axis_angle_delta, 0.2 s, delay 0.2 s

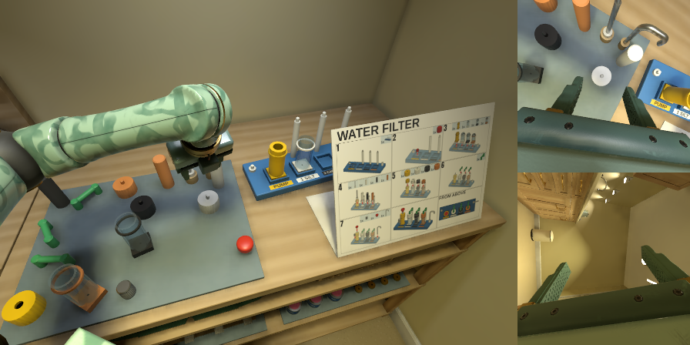R -191 -203 744, -79 54 29, 0 -47 88, 110. L 460 276 1040, 29 31 -90, 76 -65 2, 63. Base. Camera 126 27 1425, 67 23 -71, 33 -94 0

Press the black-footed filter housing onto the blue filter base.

right position: 0.0 0.0 0.0
left position: -9.1 7.4 -1.3; rotation: -0.02 0.04 1.00 28.1
base: 0.0 0.0 0.0
